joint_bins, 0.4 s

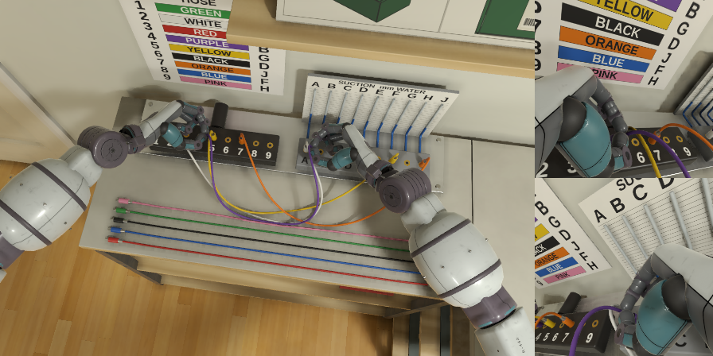R joints 107 40 -75 82 99 -28 48, 938 -33 84, -4 87 -48, 100 2 -5, 0, tips 24 48 135, 28 66 136, 9 56 78. L joints 119 54 -91 81 120 -29 26, 931 224 85, 1 -77 -63, -100 -2 1, 0, tips 22 -48 134, 28 -65 136, 9 -56 78. Torso joints 291. Base. Camera 478 -9 1094, 34 6 -94, 16 -99 -1

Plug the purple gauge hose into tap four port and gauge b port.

127 128 126 125 134 130 121 0 128 128 128 128 128 128 128 128 128 124 127 130 125 130 128 124 0 128 128 128 128 128 128 128 128 128 128 128 128 128
